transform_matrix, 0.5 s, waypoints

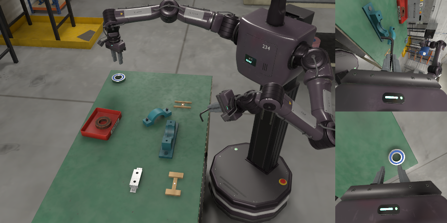R 456 -672 143, 0 0 -100, 18 -98 0, 36. L 462 34 241, 9 -81 -58, 2 -58 81, 6. Base. Camera 1205 678 1076, -47 -59 -66, -76 65 -4
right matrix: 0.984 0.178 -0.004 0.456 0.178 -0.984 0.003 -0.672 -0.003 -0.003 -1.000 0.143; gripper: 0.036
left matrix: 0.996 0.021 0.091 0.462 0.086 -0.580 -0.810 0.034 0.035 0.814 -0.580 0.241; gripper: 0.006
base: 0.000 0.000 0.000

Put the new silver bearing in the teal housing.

right matrix: 0.984 0.178 -0.001 0.450 0.178 -0.984 -0.001 -0.668 -0.001 0.001 -1.000 0.016
left matrix: 0.996 0.021 0.091 0.462 0.087 -0.579 -0.810 0.035 0.035 0.815 -0.579 0.240; gripper: 0.000
